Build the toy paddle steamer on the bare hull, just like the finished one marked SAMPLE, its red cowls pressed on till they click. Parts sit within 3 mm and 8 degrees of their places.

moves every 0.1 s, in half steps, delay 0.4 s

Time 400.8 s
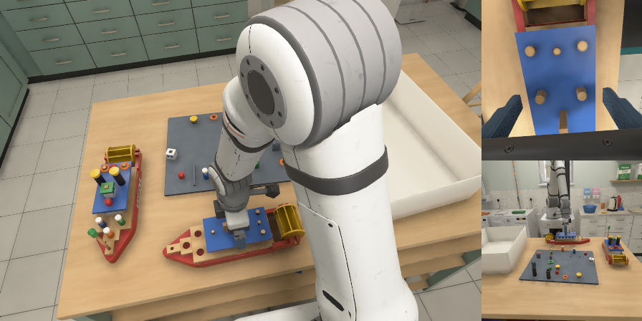C553 R490675333500600500520500402101e514534297

R433532576500530500460
R430546581500536500460
R430544579500540500460
R431544577501540502467
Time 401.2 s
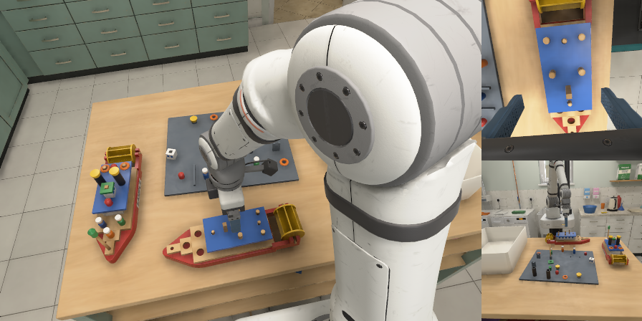C553 R488658335499600501519501402097e520529286

R430546579501540502500
R431546580501540502500
R430546579501540502500
R430544579501540502500
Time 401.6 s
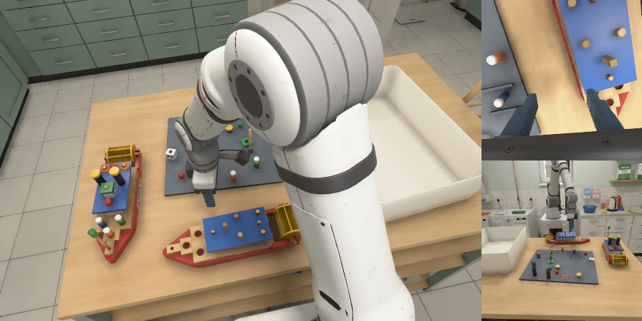C553 R475664350500600500497500400061e509538301

R433544576501538502500
R436542573501532502500
R449542560501522502500
R467540538
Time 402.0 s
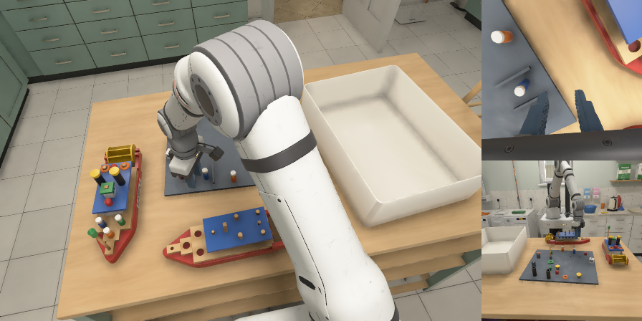C553 R459674369500600500466500406032e498551315

R486530517
R495514507
hold
R500500500
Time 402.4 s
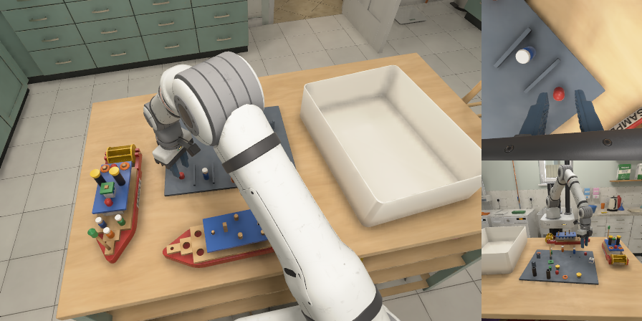C553 R446682383500600499446499416032e490566325

hold
R500508500
R500526500
R502536499
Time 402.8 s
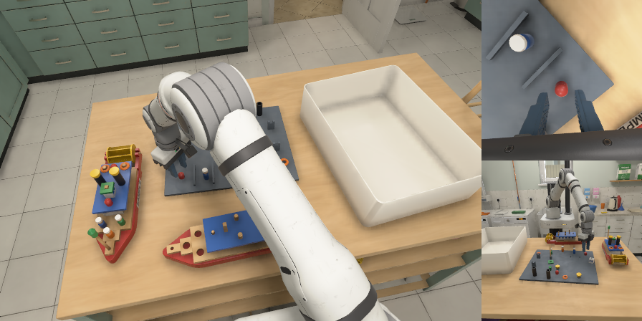C553 R444686386499600500445500416032e488570328

R502536499
R500522500
R500510500
hold
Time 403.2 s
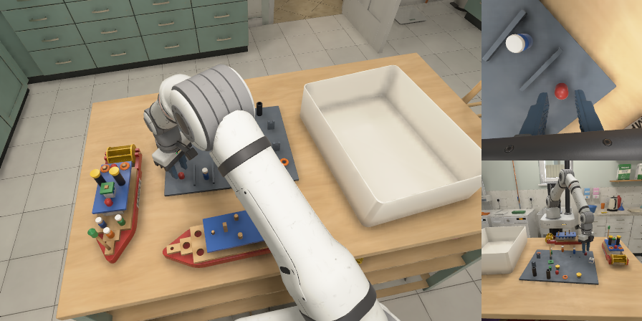C553 R444690386499600500445500416032e487571328

hold
R500500500500500500467
hold
hold
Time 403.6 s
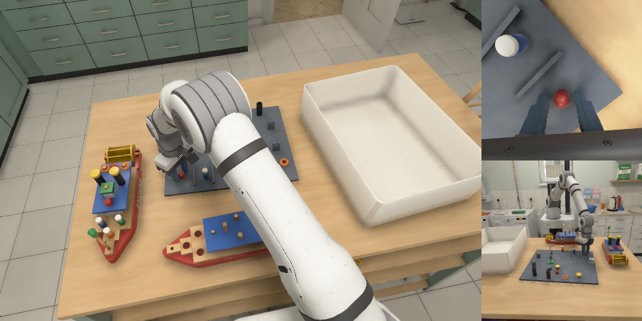C553 R444694386499600500445500416032e486574330

hold
hold
hold
R503490497
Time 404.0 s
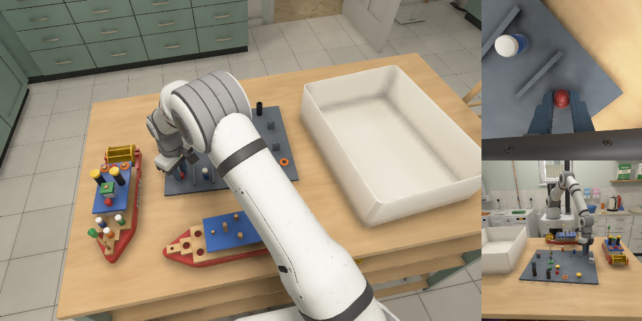C553 R444694386499600500445500416018e486574330

R506474495
R520458483500502500500
R542448466499506498500
R563448448499508498500
R576454438500510500500
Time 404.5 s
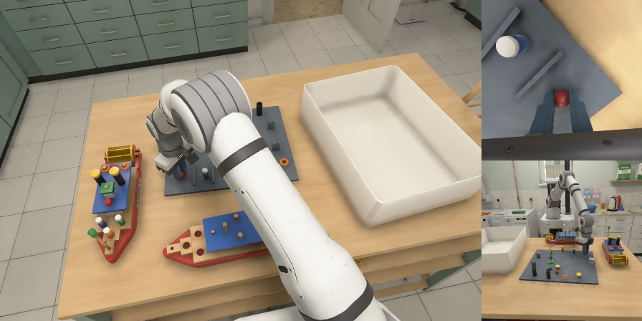C553 R445694386499600500445500416018e486574329

R583464431500512500500
R586470429499512498500
R586472429499512498500
R586472429499512498500
